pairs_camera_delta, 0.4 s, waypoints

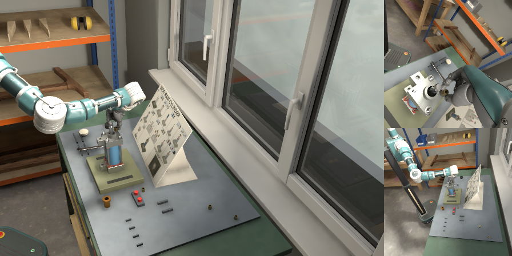R -317 -4 1611, -6 83 56, -73 -41 54, 0, tips 5 38 125, 27 52 125, 7 45 70, -10 41 63, -21 40 56. Base. Camera 1920, 6 -83 -56

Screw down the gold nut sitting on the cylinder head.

thumb thumb_x=+11 thumb_y=+7 thumb_z=-1 index index_x=-6 index_y=-8 index_z=-3 middle middle_x=+0 middle_y=+0 middle_z=+0 ring ring_x=+0 ring_y=+0 ring_z=-1 little little_x=+0 little_y=+0 little_z=+0 | base forward=+0 left=+0 turn_left=+0.0
